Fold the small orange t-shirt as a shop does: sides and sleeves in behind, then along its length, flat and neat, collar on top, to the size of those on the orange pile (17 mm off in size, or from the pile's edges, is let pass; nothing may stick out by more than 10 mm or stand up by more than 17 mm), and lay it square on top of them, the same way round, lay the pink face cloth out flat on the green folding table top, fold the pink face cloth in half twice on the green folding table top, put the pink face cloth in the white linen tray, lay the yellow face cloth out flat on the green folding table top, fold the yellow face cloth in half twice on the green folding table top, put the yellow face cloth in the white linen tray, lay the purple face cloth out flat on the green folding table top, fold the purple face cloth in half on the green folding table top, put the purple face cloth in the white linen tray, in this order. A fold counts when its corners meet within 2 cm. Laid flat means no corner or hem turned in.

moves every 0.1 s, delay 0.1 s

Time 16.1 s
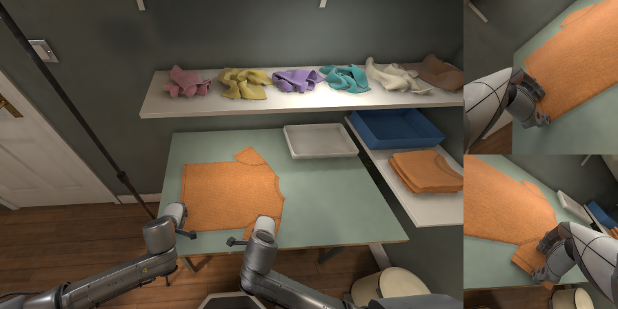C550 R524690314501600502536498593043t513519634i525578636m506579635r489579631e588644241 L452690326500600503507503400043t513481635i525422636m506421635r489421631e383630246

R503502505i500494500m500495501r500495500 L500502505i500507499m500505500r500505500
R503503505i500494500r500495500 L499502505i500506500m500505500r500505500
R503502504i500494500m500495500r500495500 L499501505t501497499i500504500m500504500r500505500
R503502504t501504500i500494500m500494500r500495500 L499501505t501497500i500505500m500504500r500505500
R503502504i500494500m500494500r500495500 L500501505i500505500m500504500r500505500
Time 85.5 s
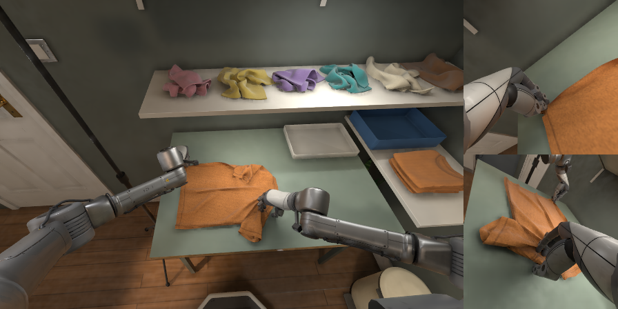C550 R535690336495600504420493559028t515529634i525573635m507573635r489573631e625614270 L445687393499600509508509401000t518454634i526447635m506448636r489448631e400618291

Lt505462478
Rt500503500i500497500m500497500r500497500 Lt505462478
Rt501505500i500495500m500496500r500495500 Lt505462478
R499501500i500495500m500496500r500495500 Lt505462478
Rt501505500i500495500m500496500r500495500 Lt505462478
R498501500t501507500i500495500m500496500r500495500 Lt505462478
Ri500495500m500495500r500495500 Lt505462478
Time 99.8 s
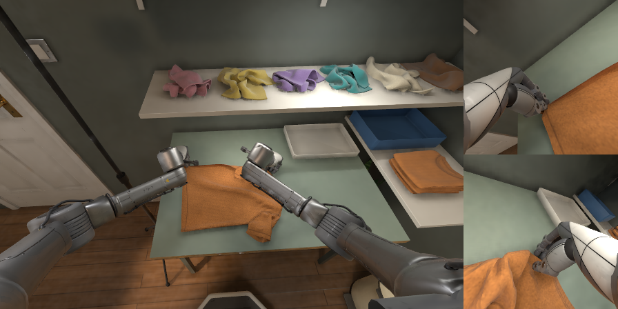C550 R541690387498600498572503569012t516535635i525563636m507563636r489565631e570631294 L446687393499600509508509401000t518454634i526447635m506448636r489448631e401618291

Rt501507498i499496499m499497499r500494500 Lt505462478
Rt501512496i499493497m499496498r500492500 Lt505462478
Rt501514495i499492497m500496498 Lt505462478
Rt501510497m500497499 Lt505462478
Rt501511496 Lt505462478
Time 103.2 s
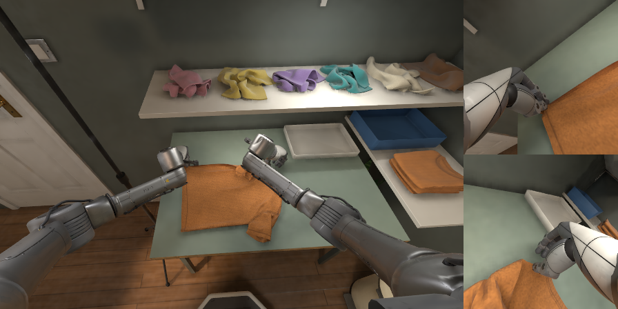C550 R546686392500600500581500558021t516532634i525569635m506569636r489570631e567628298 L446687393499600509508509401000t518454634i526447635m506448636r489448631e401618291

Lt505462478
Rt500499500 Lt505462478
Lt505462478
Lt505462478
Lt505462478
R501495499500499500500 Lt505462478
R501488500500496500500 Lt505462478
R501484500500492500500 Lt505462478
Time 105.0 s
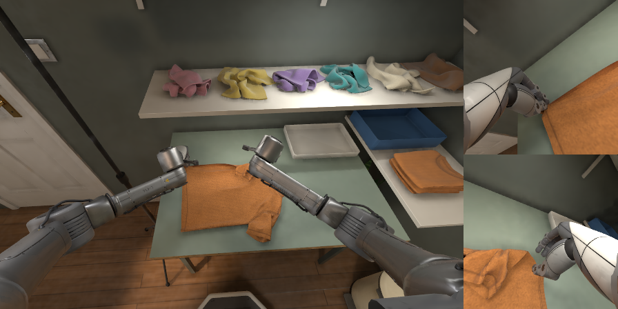C550 R539675387500600500545500589027t515529634i525572635m506572636r489573631e581629293 L446687393499600509508509401000t518454634i526447635m506448636r489448631e400618291

R485497488500487500500e509498499 Lt505462478
R485498489500487501500 Lt505462478
R487499490500487501500 Lt505462478
R488499490499486500500 Lt505462478
R489500490499487500500 Lt505462478
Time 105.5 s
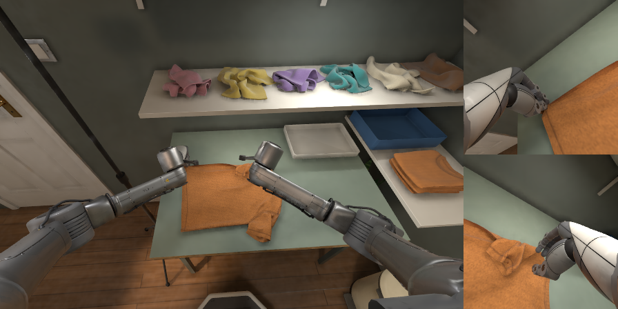C550 R531674381500600501521499598027t515529634i525572635m506572636r489573631e586628290 L446687393499600509508509401000t518454634i526447635m506448636r489448631e400618291

R489501491500487501500 Lt505462478
R489502491500486501500 Lt505462478
R489502492500486500500 Lt505462478
R488503492500487501500 Lt505462478
R489503492500487501500 Lt505462478
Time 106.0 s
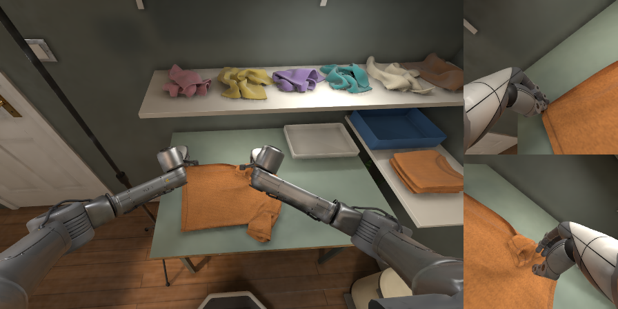C550 R524676377501600500495500600027t515529634i525572635m506572636r489573631e590627290 L446687393499600509508509401000t518454634i526447635m506448636r489448631e400618291

R491503492500488500500 Lt505462478
R493503493500490500500e505494504 Lt505462478
R494502495500493501500 Lt505462478
R496501497500496501500 Lt505462478
R499500498500498500500 Lt505462478
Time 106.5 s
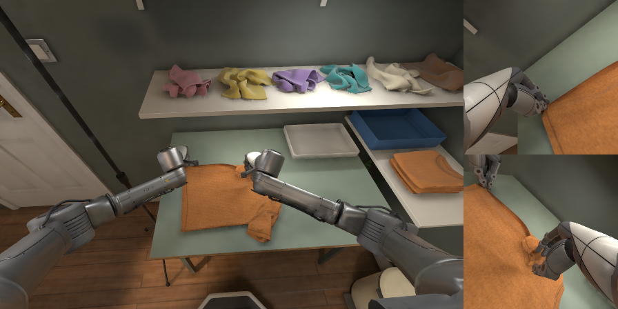C550 R519678373500600500474500597027t515529634i525572635m506572636r489573631e593626290 L446687393499600509508509401000t518454634i526447635m506448636r489448631e400618291

Lt505462478
Lt505462478
Lt505462478
R500499500500499500500t500503500i500498500m500498500r500497500 Lt505462478
R501500501500496500500t500504499i500499500m500498499 Lt505462478
R502501501500492500500t500501500m500499500r500500501 Lt505462478
R502502502500489500500r500499500 Lt505462478
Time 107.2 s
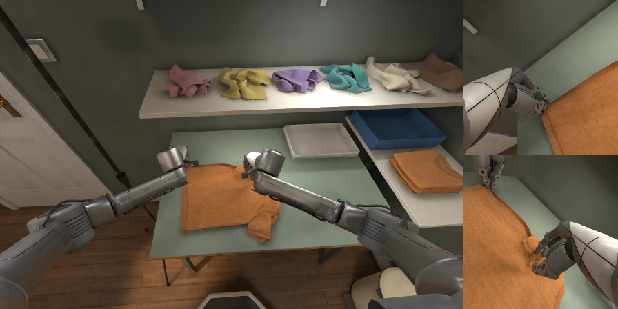C550 R519678373500600500471500596023t515531634i525571635m506570635r489570631e594625291 L446687393499600509508509401000t518454634i526447635m506448636r489448631e401618291

R502503502500488500500t500505499i500497499m500498499 Lt505462478
R502505502500488501500t500500501i500499500m500499500r500499500 Lt505462478
R502505502500488501500t500501500 Lt505462478
R502506501500488500500t500505499i500498500m500498500 Lt505462478
R501507500500489500500t500499500i500499500m501500500 Lt505462478
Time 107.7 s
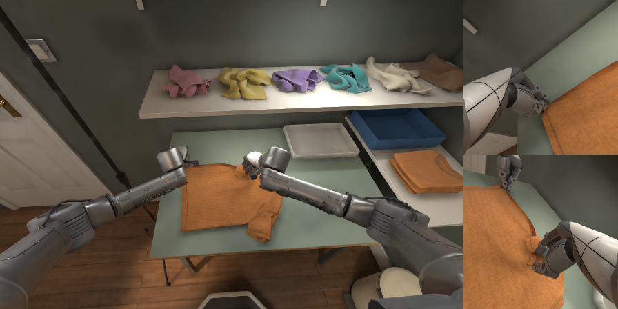C550 R520681375500600500450500587021t516533634i525570635m506570635r489570632e598620294 L446687393499600509508509401000t518454634i526447635m506448636r489448631e400618291

R500507500500489500500m500501500 Lt505462478
R500509499500489501500m500501500 Lt505462478
R500511499500490501500 Lt505462478
R500510499500492500500 Lt505462478
R501508499500494500500 Lt505462478
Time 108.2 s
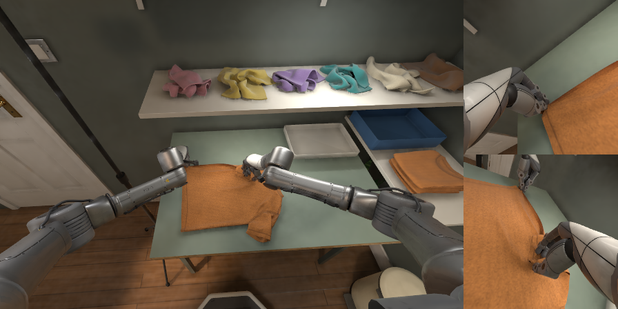C550 R520686375500600500434500576021t516532634i525569635m506570635r489570632e600615298 L446687393499600509508509401000t518454634i526447635m506448636r489448631e400618291

R500504499500496500500 Lt505462478
R500501499 Lt505462478
Lt505462478
Lt505462478
Lt505462478
Lt505462478
Lt505462478
R499499498 Lt505462478
Lt505462478
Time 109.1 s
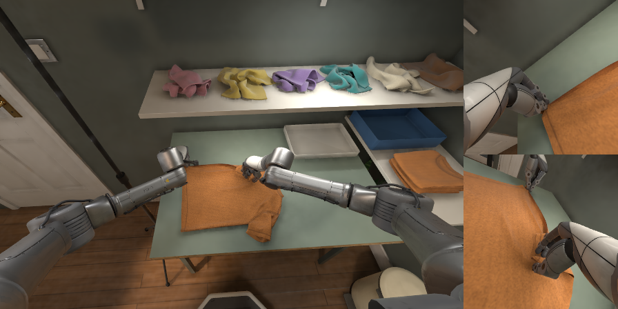C550 R520689375500600500429500570021t515532634i525569635m506569635r489570632e600614300 L446687393499600509508509401000t518454634i526447635m506448636r489448631e400618291

Lt505462478
Lt505462478
Lt505462478
Rt500502500m500499500r500498500 Lt505462478
R499499500t501505500i500496500m500496500r500494500 Lt505462478
Rt501505500m500495500 Lt505462478
R498499500t501505500i500496500m500495500r500494500 Lt505462478
R498499501t501504500i500496500m500495500r500494500 Lt505462478
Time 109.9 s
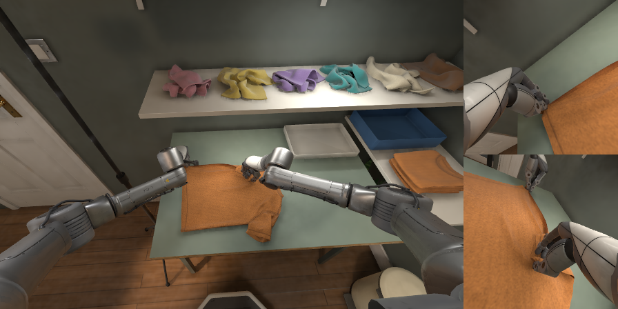C550 R520689375500600500429500570014t516536634i525566635m506566635r489565632e600614300 L446687393499600509508509401000t518454634i526447635m506448636r489448631e400618291

Rt501504500i500496500m500495500r500494500 Lt505462478
Rt501504500i500496500m500495500r500494500 Lt505462478
Rt501504500i500496500m500495500r500494500 Lt505462478
Rt501504500i500496500m500495500r500494499 Lt505462478
Rt501505500i500495500m500495500r500495499 Lt505462478
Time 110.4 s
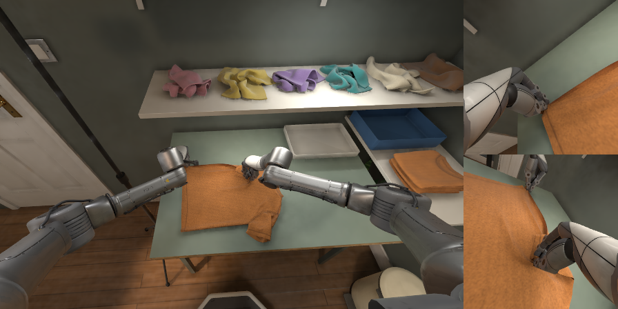C550 R519689376500600500429500570003t517541634i525561635m506559635r489557632e599614300 L446687393499600509508509401000t518454634i526447635m506448636r489448631e400618291

Rt501505500i500495500m500494500 Lt505462478
Rt501507499i500494499m500494499 Lt505462478
Rt501504499i500493499 Lt505462478
Rt501511497i499495498 Lt505462478
Rt502517495i498493498m499494497 Lt505462478
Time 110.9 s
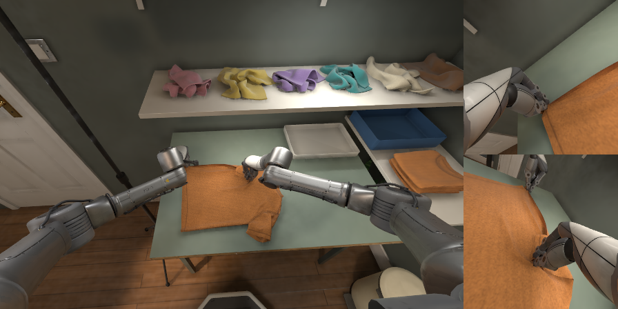C550 R519689376500600500429500570000t517541636i526556636m507555637r489551631e599614300 L446687393499600509508509401000t518454634i526447635m506448636r489448631e400618291

Rt503521493i497491497m499493496 Lt505462478
R500497499t502521493 L500498499t505462478
R501492499500501500500t502520493i497490496m500492496 L500497498501500500500t505462478
R501487500500502500500t502520493 L500495497502500500500t505462478
R502483501500503500500t502520493m499492496 L500494497503500500500t505462478
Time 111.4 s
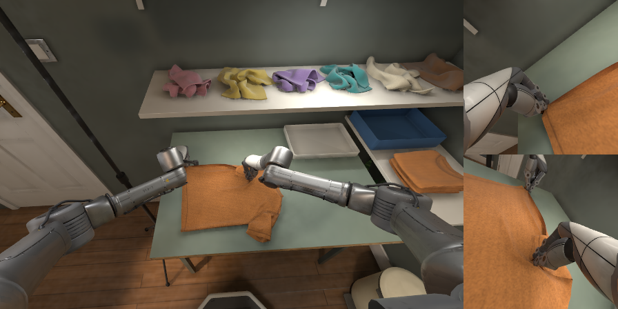C550 R519687376500600500429500570000t517543636i526555636m507555637r489551631e600614300 L446687393499600509508509401000t518454634i526447635m506448636r489448631e400618290

R502481501500504500500t502520493 L500493496503500500500t505462478
R502481501500504500500t502520493 L500492495503500500500t505462478
R502481502500504500500t502520493 L500492495503500500500t505462478
R503481503501505501500t502519493e504494503 L501493494503500500500t505462478
R504481503502506501500t502519493 L500493493503500500500t505462478
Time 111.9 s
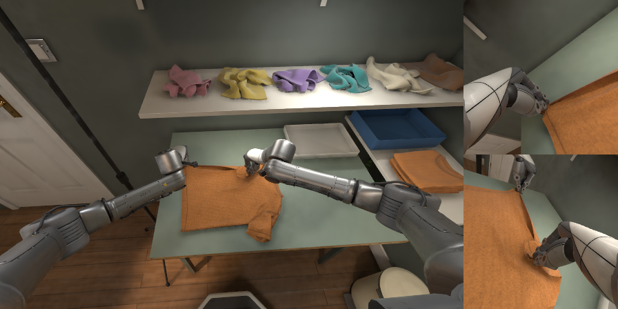C550 R520678377500600500434500575000t517544636i526556636m506555637r489551631e602612300 L446683391499599514508514401000t518454634i526447635m506448636r489448631e398619287

R505481502502506501500t502519493 L501492492504500500500t505462478
R505481502503506502500t502519493 L501493491504500501500t505462478
R505482503504507503500t502519493 L501493490504500501500t505462478
R505484504505507503500t502519493 L501492491504500500500t505462478
R504485503505507503500t502519493 L500494491503500500500t505462478
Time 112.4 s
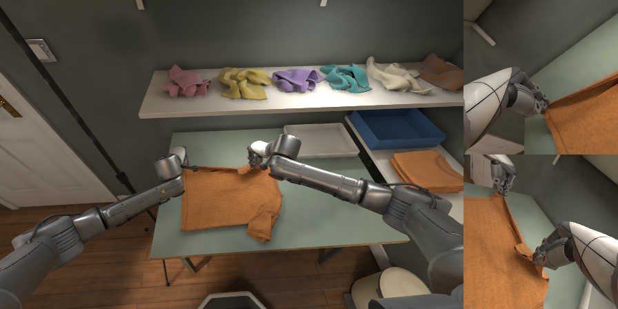C550 R523668379497600505444494582000t517544636i526556636m506555637r489551631e606611298 L446680388498598521508521403000t518454634i526447635m506448636r489448631e395621282

R503488502504506502500t502519493 L500495492503500500500t505462478
R503491501503504502500t502519493 L501496494t505462478
R502494501502503501500t502519493 L501497496501500500500t505462478
Rt502519493 Lt505462478
Rt502519493 Lt505462478
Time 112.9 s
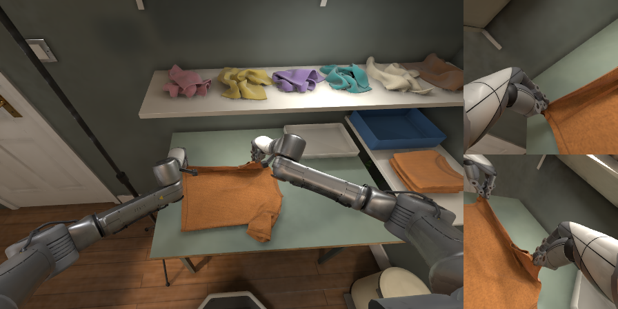C550 R525662382493599512453486587000t517544636i526556636m506555637r489551631e606614294 L446677385498597525508526404000t518454634i526447635m506448636r489448631e393623279

Rt502519493 Lt505462478
Rt502519493 Lt505462478
Rt502519493 Lt505462478
Rt502519493 Lt505462478
R501499497t502519493 L500499497501500500500t505462478
R501499493501500501500t502519493 L500499495503500500500t505462478
R501500487503500502500t502519493 L500499492505500501500t505462478
R502501483504500502500t502519493 L501500489506500501500t505462478
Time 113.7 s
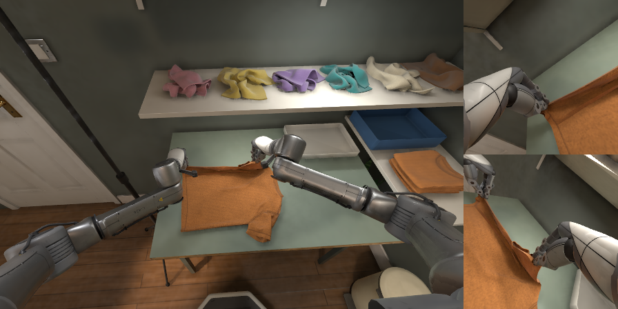C550 R525662380493599513453485587000t517544636i526556636m506555637r489551631e607615293 L446677384498596527508527404000t518454634i526447635m506448636r489448631e393624277

R503501482504500502500t502519493 L502500487507500500500t505462478e499507488
R503501482504500502500t502519493 L501500488507500500500t505462478e499506488
R502503483503500502500t502519493 L501500489506500501500t505462478
R502504484502500502500t502519493 L501501489506500501500t505462478
R501504485502500501500t502519493 L501501490506500500500t505462478
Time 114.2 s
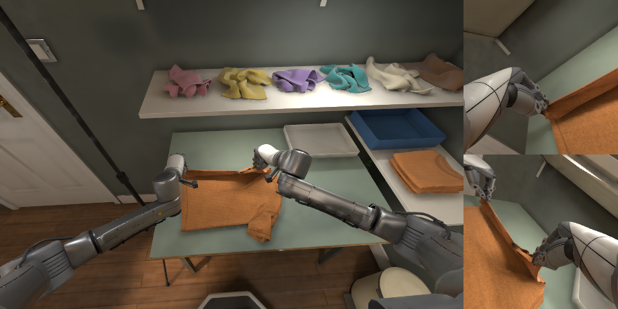C550 R526663372489597520454478586000t517544636i526556636m506555637r489551631e610620283 L447677379497592538508539408000t518454634i526447635m506447636r489448631e393627270

R501505485502499501500t502519493 L501501490506500500500t505462478
R501506485t502519493 L501502491506500500500t505462478
R501508485501499501500t502519493 L501504490506500501500t505462478
R501510486501498500500t502519493 L501504491506500501500t505462478
R501512487501498500500t502519493 L501505491505500500500t505462478
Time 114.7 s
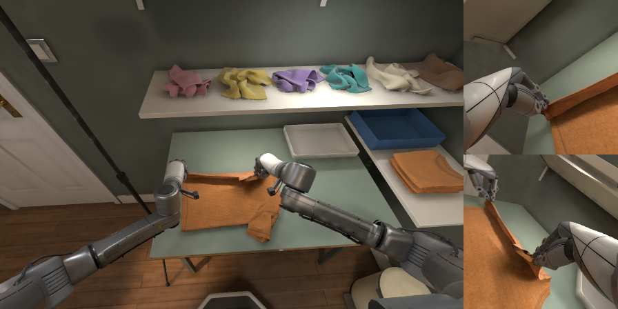C550 R526667364487597522453474584000t517544636i526556636m506555637r489551631e612624274 L448678374496587548507549413000t518454634i526447635m506447636r489448631e394631263

R501512487501498501500t502519493 L500506491505500500500t505462478
R500512487501498501500t502519493 L500506491505500500500t505462478
R501512488t502519493e501503491 L501505492505500500500t505462478
R501512489500499500500t502519493 L501505492504501500500t505462478
R501512489500498500500t502519493 L501505493504501500500t505462478
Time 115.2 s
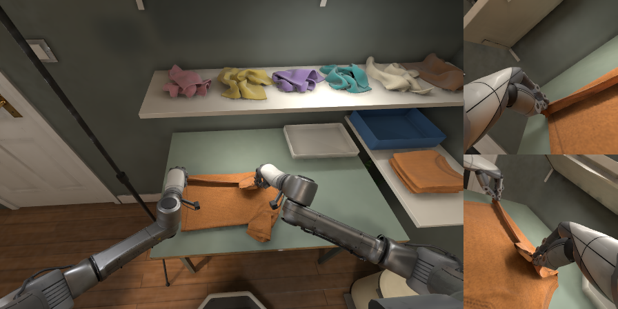C550 R527673358486596523450472582000t517544636i526556636m506555637r489551631e612626267 L448681371495583556507556417000t518454634i526447635m506447636r489448631e395634257

R500512489t502519493 L500505494504500500500t505462478
R500513489500499500500t502519493 L501506493503500500500t505462478
R500513490500499500500t502519493 L501506493503500500500t505462478
R500512491500499500500t502519493 L500505494503500500500t505462478
R500511492500499500500t502519493 L500504495502500500500t505462478
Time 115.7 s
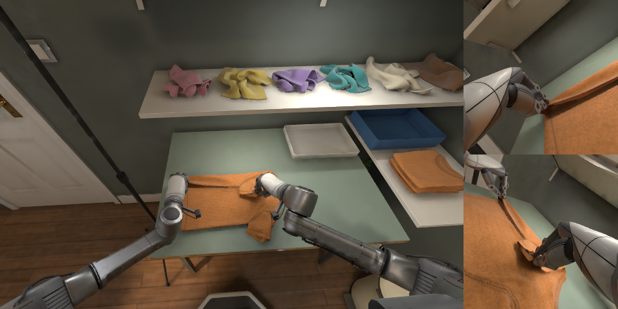C550 R527680353485596523448473581000t517544636i526556636m506555637r489551631e612629262 L449684367496579561506561421000t518454634i526447635m506447636r489448631e396636254

R500510494500499500500t502519493 L500504496502500500500t505462478
R500507495t502519493 L500503497t505462478
R500504496t502519493 L500501498t505462478
R500501498t502519493 Lt505462478
Rt502519493 Lt505462478
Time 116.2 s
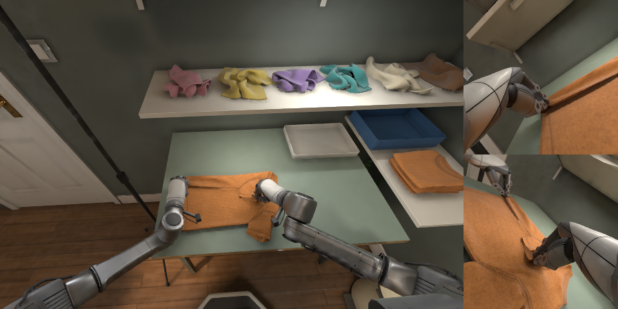C550 R527686350485596523447473580000t517544636i526556636m506555637r489551631e611630258 L449687366495577564506564424000t518453634i526447635m506447636r489448631e397636253

Rt502519493 Lt505462478
Rt502519493 Lt505462478
Rt502518494i497491497m500494497r500501501 Lt505465480i493521489m499513493
Rt500507497i499499499m500501498r500508501 L500498498t502480490i496509495m500503496r500493501
R501499498t499493499i500512501m500513500r500516501 L500497498t499503498i499493499m500488500r500485501
Rt498486499i500515500m500517500r500518500 L500497498t497516501i500488500m499484500r500483500
R501499498t498485499i499512498m500514499 L500497498t497519502i499483500m500484500
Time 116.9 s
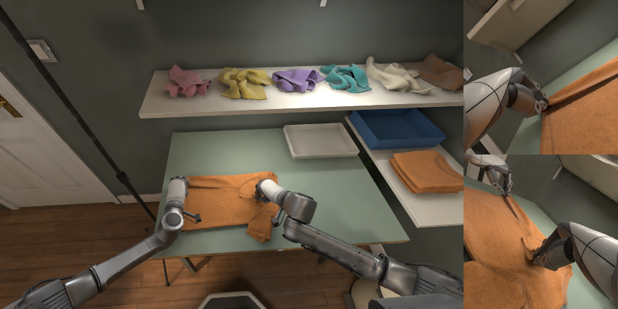C550 R527686350485596523447473580000t517543635i525558637m507559636r489559632e611630258 L449686365496577564506564423000t518453632i525444635m507443635r489441632e397636253

R501500498t499491500i500508499m500506499r500506499 L500497498m500491500r500494499
Ri500503499 L500497498t499504500i500495500m500497500
R500499498r500501500 Lm500501500
Lt500499500m500501500
hold
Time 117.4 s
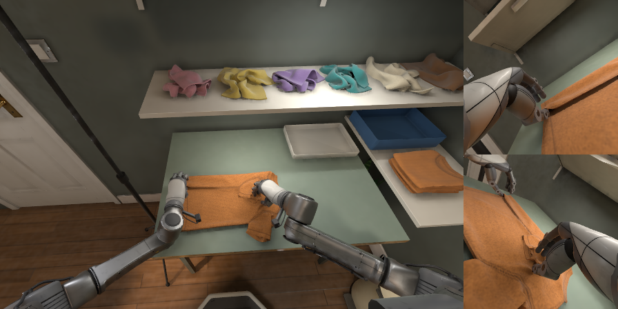C550 R528686349485596523447473580026t515529634i525571635m507572635r489572631e611630258 L449685365495577564506564423025t515470634i525429635m507429635r489429631e396636252

hold
R500497499 L500497497
R501494498 L500495495499500500500
R501491496499501499500 L500492493497500500500
R502489495 L500490492496500500500
R501488496499501499500 L500490491496500500500
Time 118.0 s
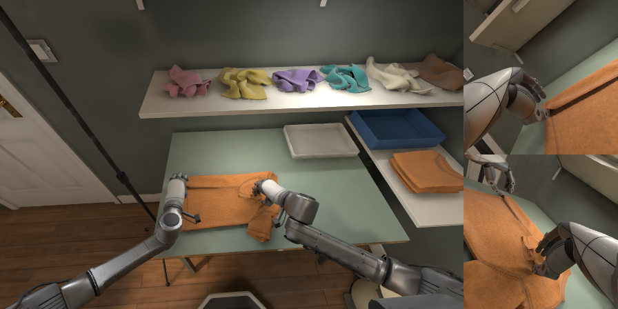C550 R528684348486596522448474581026t515529634i525571635m507572635r489572631e612629258 L449683363495578562506562422024t515470634i525429635m507429635r489429631e395636250

R501489496499502499500 L500491491497500500500
R501492497499502499500 L500493493498500500500
R501494497 L500495495498500500500
L500497497
hold
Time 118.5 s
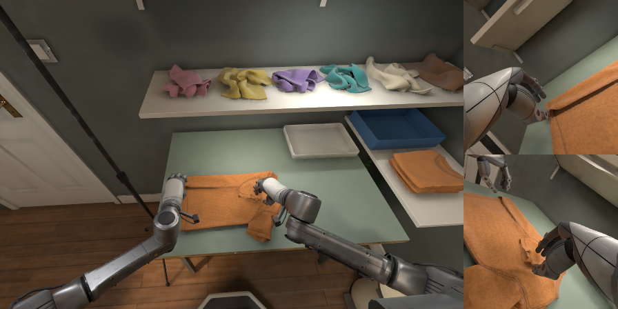C550 R529680347487597521449475583026t515529634i525571635m507572635r489572631e614628258 L449680359496581558506558419024t515470634i525429635m507429635r489429631e393635248

hold
R499497494499503499500t500499500i500502501m500501500r500502500 L501497495498500500500
R499495489498507499500t500498500m500502500 L501495491495500500500e495497500
R499493484498510499500i500502500 L502493486492500499500e493496499
R499493480497512499500e488511483 L503493482491500499500e493497498
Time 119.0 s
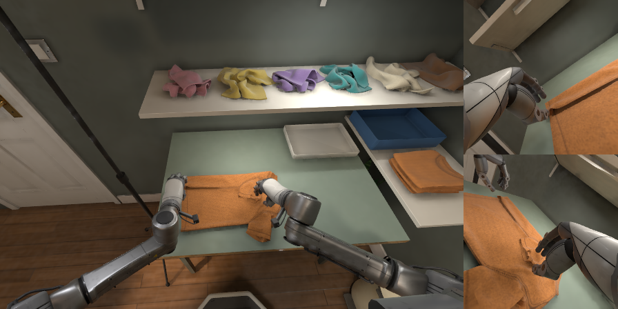C550 R529678344489597520453477585028t515529634i525573636m507573635r489574631e613629255 L449679357496584554506554416024t515470634i525429635m507429635r489429631e392635247

R499495478497513498500e486512482 L503495480490500500500
R499496478497514498500 L503496480490500500500
R499496478496514499500 L504497479490500499500
R499497478496514499500 L503499478490500499500
R500499477497514498500 L503499478490499500500
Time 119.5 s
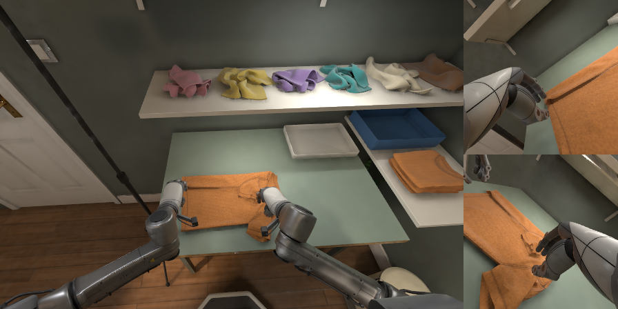C550 R529676334495598517473483595030t515527634i525574635m507574635r489574631e605636244 L451677348497592540507540408024t515470634i525429635m507429635r489429631e388633245

R500500477497513498500 L504500477491499500500
R499502477497513499500 L505502476491499499500e497499497
R499504477497514500500 L504504476491499499500
R499505477497514500500e479507479 L504507475491499499500
R499506477497513499500e480505480 L504509474491500500500
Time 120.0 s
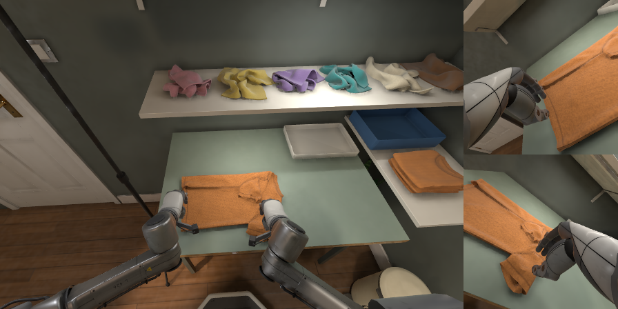C550 R529676321499599511501489599030t515527634i525574635m507574635r489574631e593642231 L453678333499598521509521403024t515470634i525429635m507429635r489429631e387633242

R499507478497512499500e481504481 L504509476492500500500
R500507481498511500500 L504509479493499499500
R500506486498508500500 L503507483494500499500
R500504489498506500500 L502505487496500500500
L501503493
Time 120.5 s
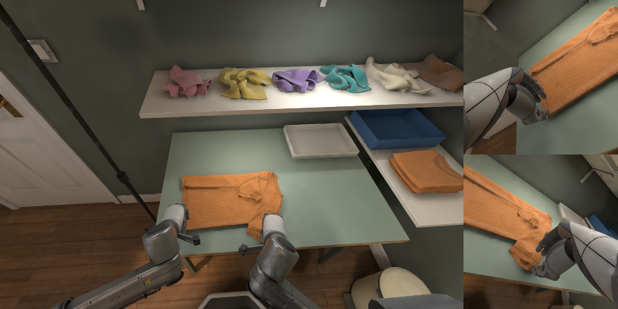C550 R529680311501600506522494597030t515527634i525574635m507574635r489574631e584643221 L455683321500600507509507401024t515470634i525429635m507429635r489429631e388633238

R500500498 L501501497499500500500
L501499499
hold
hold
hold
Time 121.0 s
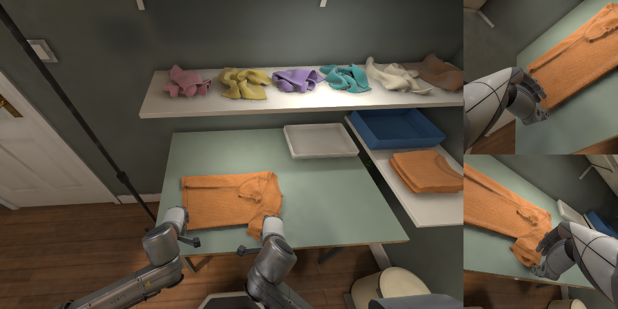C550 R529681309502600505525495597030t515527634i525574635m507574635r489574631e583644220 L455684319500600505510505401024t515470634i525429635m507429635r489429631e388634237

R500502499 L501501500
R500505500501500500500 L501503500501500500500
R500508501 L501504500
R500510501501500500500 L500505500501500501500
R500511500 L500506500
R500511499502500500500 L501507499501500500500
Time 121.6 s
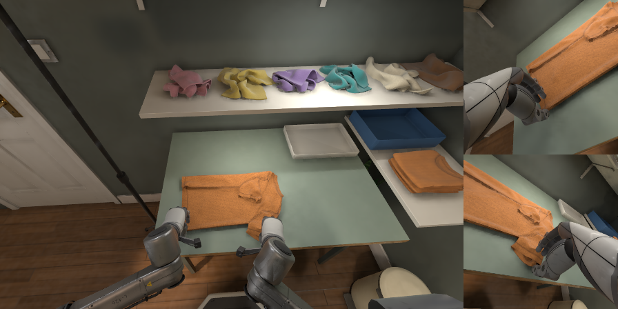C550 R529684310502600506525494597030t515527634i525574635m507574635r489574631e583644220 L455686320499600506510506401024t515470634i525429635m507429635r489429631e389634236

R501510499 L501507499
R501510499501500500500 L500506499
R500508499501500500500 L500505499
R500505500 L500503499
L500501499
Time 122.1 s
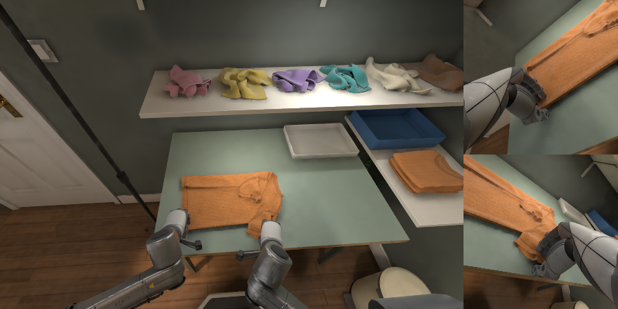C550 R528690310502600508525492597030t515527634i525574635m507574635r489574631e583643219 L455690320499600507510507401024t515470634i525429635m507429635r489429631e390635235

hold
Lt500501500
hold
Rt500503500i500499500m500498500r500498500 Lt500499500i500501500m500502500r500501500
R501502500t501506500i500496500m500495500r500495500 L500501500t501496500i500505500m500505500r500505500
R501502502m500495500r500495500 L500501501m500505500e498499504
R501502503t501506500i500495500m500495500r500494500 L500501503t501496500i500505500m500505500r500505500
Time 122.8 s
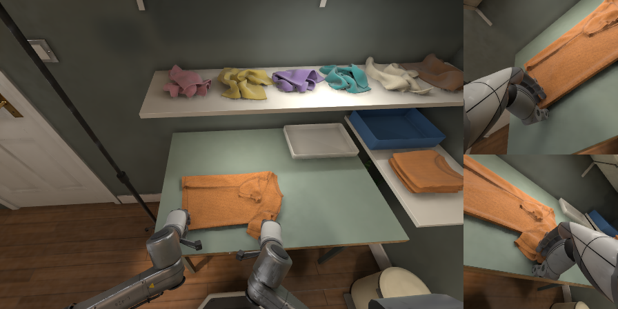C550 R528690310502600508525492597029t515528635i525573635m507572635r489572632e583643219 L455690320500600507509507401022t515469634i525431635m507431636r489430631e390635236

R502502504t501508499i500495500m500495500r500494500 Lt501495500i500505500m500505500r500505500
R502502505t502509499i500495500m500495500r500494500 L500501504t501494500i500505500m500506500r500505500
Rt502510499i500495500m500494500r500494500e502500505 Lt501492500i499505500m500506500r500505500
R501502502t501508499i500495500m500495500r500494500 Lt502490499i499505500m500506500r500505500
Rt501507500i500495500m500495500r500494500 L499502502t502488499i500505500m500506500r500505500
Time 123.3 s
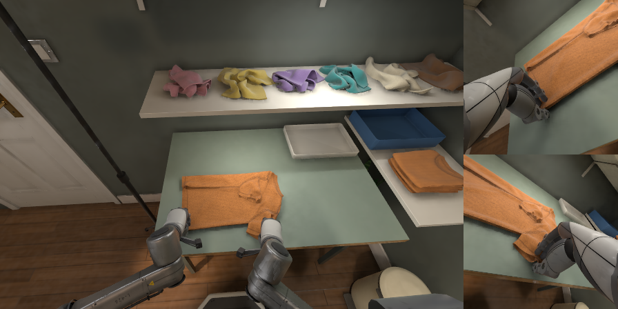C550 R529690312502600508525492597017t515532635i525566635m507564635r489563632e583644221 L455690321500600507509507401016t515471636i525438635m507439636r489438631e389634238

Rt501508499i500495500m500494500r500494500 Lt502487499i500506500m500506500r500505500
Rt502509499i500495500m500494500r500494500 L500502502t502489498i500506499m500506499r500505500
Rt502511499i500494500m500494500r500495500 Lt502487498i500506498r500505500
Ri500494499m500494499 Lt502486498i500503499
Rt501507499i500494498
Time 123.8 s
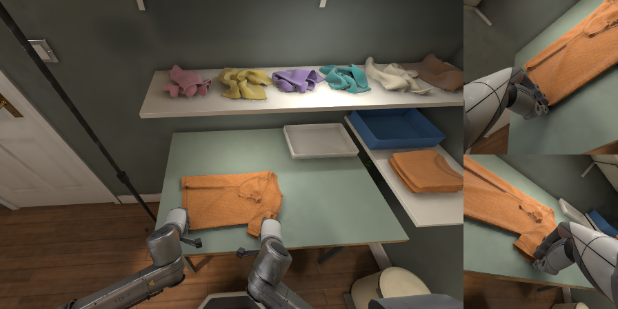C550 R529690312502600508525492597002t517539635i525558636m507555636r489553632e584644221 L455690321500600506509506401000t516463636i525448635m507448636r489447631e389634238

Rt502509499i500495499 Lt502487498
Rt501507498i499498500 Lt502485496i499502499m499503499
Rt502513496i498495498m499495498 Lt503480494i498506498m499505498
Rt502519494i497491497m499493497 Lt503475492i498508497m499506497
R501500499t502520493i498490496m499492496 L500501501t503476492
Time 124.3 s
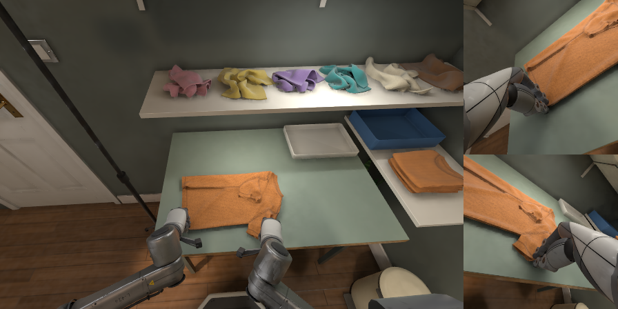C550 R529690313502600508525491597000t517541636i525555636m507554636r489552632e584644221 L455690321500600506509507401000t516461637i525447635m506448636r489448631e389634238

R502498495t502520493 L499499500t503476492
R503495492t502519493 L499497499t503477492i497508497
R503490490t502519493 L499494498t503477492
R503487490499500500500t502519493 L499492497t503478493
R503486493498500500500t502519494 L499492497t503478493
